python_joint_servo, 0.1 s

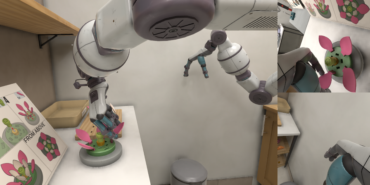R joints 67 20 -25 123 21 -115 35, 684 -113 1022, 0 0 -100, 100 0 0, 119, tips 21 -14 152, 30 130 154, 6 130 155. L joints 121 67 -110 82 104 -105 135, 612 541 889, -16 -55 -82, 68 -66 32, 26, tips 22 -27 153, 22 -90 154, 8 -55 79. Torso joints 438. Base. Camera 110 858 1151, 74 -64 -21, -66 -75 -2
right.servo_j([1.168, 0.351, -0.440, 2.147, 0.373, -2.012, 0.613])
right.gripper.move(0.119)
right.move_thumb(0.021, -0.014, 0.152)
right.move_index(0.030, 0.130, 0.154)
right.move_middle(0.006, 0.130, 0.155)
left.servo_j([2.104, 1.173, -1.916, 1.423, 1.809, -1.825, 2.351])
left.gripper.move(0.026)
left.move_thumb(0.022, -0.027, 0.153)
left.move_index(0.022, -0.090, 0.154)
left.move_middle(0.008, -0.055, 0.079)
torso.move(0.438)
base.move(0.000, 0.000, 0.000)

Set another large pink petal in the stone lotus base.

left.servo_j([2.096, 1.171, -1.915, 1.420, 1.807, -1.817, 2.350])
left.gripper.move(0.010)
left.move_thumb(0.023, -0.038, 0.151)
left.move_index(0.023, -0.079, 0.153)
